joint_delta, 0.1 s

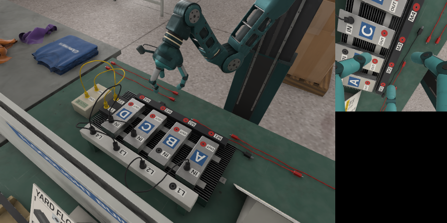R joints 36 23 120 15 -105 160, 431 -230 280, -1 -6 -100, -99 15 1, 78, tips 0 -47 153, 41 24 153, -41 24 153. Torso joints 811. Base. Camera 911 99 769, -56 -37 -74, -57 82 3

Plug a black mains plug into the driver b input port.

R506431518473558402479t500512500i489494500m511494500 B500500500
